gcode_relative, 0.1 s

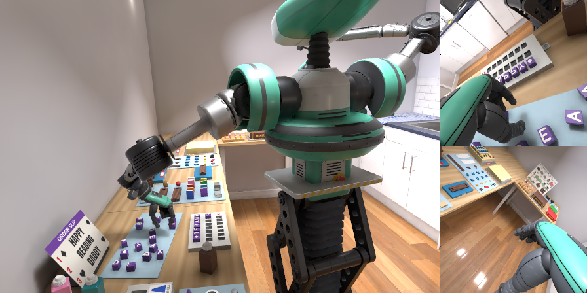R 413 -241 526, 0 0 -100, 100 0 0, 96, tips 15 -12 123, 21 106 124, 4 106 125, -13 107 122, -28 104 102. L 285 453 65, 0 0 -100, 11 99 0, 18, tips 15 -24 125, 15 -70 125, 6 -43 74, -10 -41 66, -22 -39 59. Base. Camera -696 509 606, 93 -28 -25, -30 -95 -5

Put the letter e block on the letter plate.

T2 G91 G1 X-3.9 Y12.2 Z-3.1 A0.2 B0.1 C0.4 S17.6
